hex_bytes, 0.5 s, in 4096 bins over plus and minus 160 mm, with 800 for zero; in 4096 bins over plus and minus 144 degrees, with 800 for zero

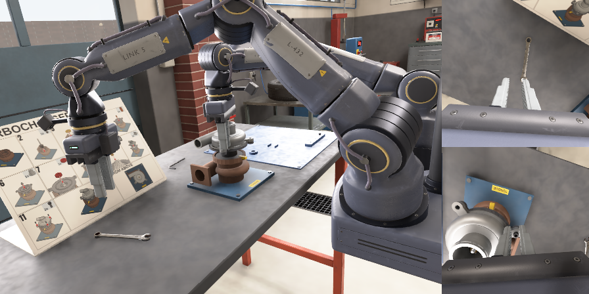R -15 257 796, 0 100 0, -29 0 -96, 14. L -264 256 579, 0 100 1, 21 -1 98, 22. Base. Camera 394, -3 32 95, 100 10 0

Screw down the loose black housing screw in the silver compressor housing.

7D684B8037FB7FEAC9F08800800800800800800CD1800800800
